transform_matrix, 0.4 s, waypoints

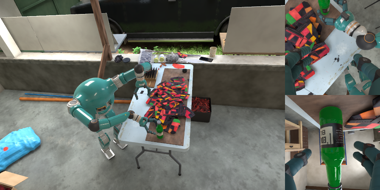R 681 169 104, 81 40 -42, -44 90 1, 84, tips 0 -51 145, 12 50 147, -12 50 146. L 501 215 317, 18 -14 -97, -31 -95 7, 84, tips 0 51 145, 12 -50 146, -12 -50 147. Base. Camera 1414 -443 1312, -61 44 -66, 66 75 -11
right matrix: -0.383 -0.441 0.812 0.681 -0.178 0.897 0.404 0.169 -0.907 0.010 -0.422 0.104; gripper: 0.084; thumb: 0.000 -0.051 0.145; index: 0.012 0.050 0.147; middle: -0.012 0.050 0.146
left matrix: 0.933 -0.309 0.182 0.501 -0.287 -0.948 -0.135 0.215 0.215 0.074 -0.974 0.317; gripper: 0.084; thumb: 0.000 0.051 0.145; index: 0.012 -0.050 0.146; middle: -0.012 -0.050 0.147
base: 0.000 0.000 0.000

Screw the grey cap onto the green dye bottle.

right matrix: -0.379 -0.448 0.810 0.621 -0.188 0.894 0.407 0.138 -0.906 0.002 -0.423 0.135; gripper: 0.090; thumb: 0.000 -0.054 0.145; index: 0.012 0.053 0.147; middle: -0.012 0.053 0.146
left matrix: 0.934 -0.308 0.182 0.501 -0.287 -0.948 -0.135 0.215 0.214 0.074 -0.974 0.316; gripper: 0.085; thumb: 0.000 0.052 0.145; index: 0.012 -0.051 0.146
base: 0.001 0.000 -0.001
